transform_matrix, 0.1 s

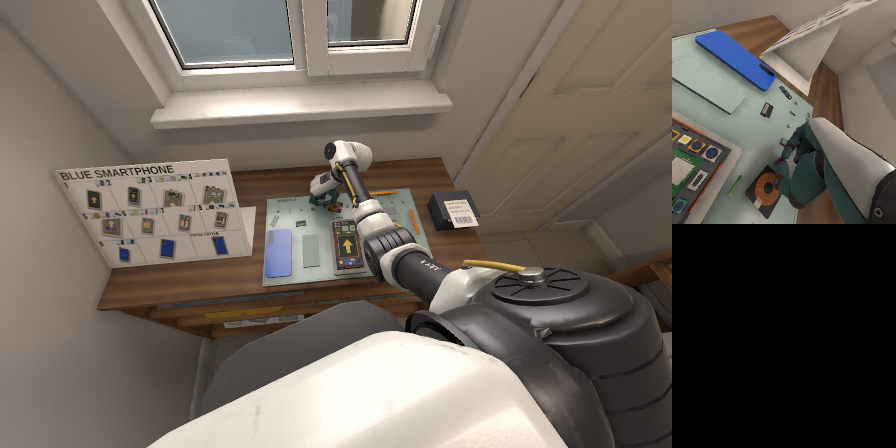R 543 -195 29, -1 -3 -100, 34 94 -3, 0, tips 17 35 107, 19 54 108, 7 44 68, -10 41 60, -21 40 55. Base. Camera 65 -31 708, 49 -21 -85, -39 -92 1
matrix: -0.939 0.345 -0.008 0.543 0.345 0.938 -0.034 -0.195 -0.004 -0.035 -0.999 0.029; gripper: 0.000; thumb: 0.017 0.035 0.107; index: 0.019 0.054 0.108; middle: 0.007 0.044 0.068; ring: -0.010 0.041 0.060; little: -0.021 0.040 0.055
base: 0.000 0.000 0.000

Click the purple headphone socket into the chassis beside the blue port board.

matrix: -0.939 0.345 -0.008 0.539 0.345 0.938 -0.034 -0.196 -0.004 -0.035 -0.999 0.036; thumb: 0.017 0.038 0.105; index: 0.019 0.051 0.107; middle: 0.007 0.044 0.067; ring: -0.010 0.041 0.061
